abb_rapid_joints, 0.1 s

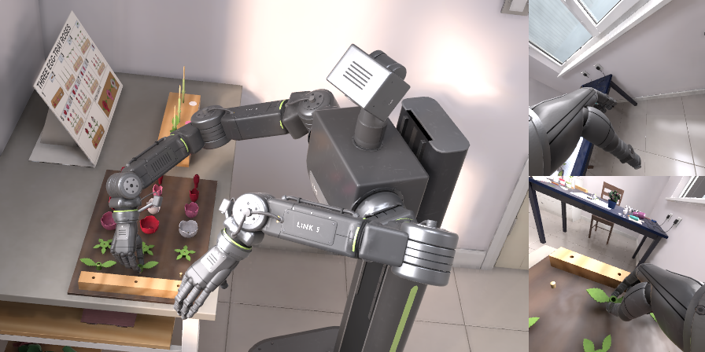R joints 58 36 -68 75 101 -60 -31, 538 -108 32, -30 17 -94, 49 87 0, 2, tips 13 29 104, 13 50 105, 6 36 59, -8 34 52, -18 33 48. L joints -17 131 32 118 93 -65 74, 484 273 352, 0 0 -100, -94 -34 0, 81, tips 13 10 103, 18 -89 104, 3 -90 105, -11 -90 102, -24 -88 86. Torso joints 688. Base. Camera 726 1116 1402, -28 -71 -65, -95 29 10
T_ROB_R: MoveAbsJ [57.6,36.4,-68.4,74.7,101.0,-60.3,-30.9], vmax, fine, tool0;
T_ROB_R: g_MoveTo 1.7;
T_ROB_R: Set_thumb [12.7,29.0,104.0];
T_ROB_R: Set_index [13.1,50.3,105.2];
T_ROB_R: Set_middle [5.8,36.2,59.3];
T_ROB_R: Set_ring [-7.9,33.8,52.2];
T_ROB_R: Set_little [-17.7,33.3,47.9];
T_ROB_L: MoveAbsJ [-17.3,130.9,32.4,118.3,92.8,-65.4,73.6], vmax, fine, tool0;
T_ROB_L: g_MoveTo 80.6;
T_ROB_L: Set_thumb [12.7,10.4,103.3];
T_ROB_L: Set_index [17.7,-89.0,104.2];
T_ROB_L: Set_middle [3.3,-89.5,105.2];
T_ROB_L: Set_ring [-10.5,-90.1,102.1];
T_ROB_L: Set_little [-23.7,-87.9,85.7];
Set_torso [688.3];
Set_base [0.0,0.0,0.0];

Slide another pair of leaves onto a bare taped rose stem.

T_ROB_R: MoveAbsJ [59.2,38.9,-67.8,79.2,100.2,-60.7,-25.5], vmax, fine, tool0;
T_ROB_R: g_MoveTo 0.0;
T_ROB_R: Set_thumb [13.7,36.5,102.0];
T_ROB_R: Set_index [14.0,43.1,102.5];
T_ROB_R: Set_middle [5.8,36.2,56.3];
T_ROB_R: Set_ring [-7.9,33.8,50.2];
T_ROB_R: Set_little [-16.7,33.3,45.9];
Set_base [0.0,-0.1,0.0];
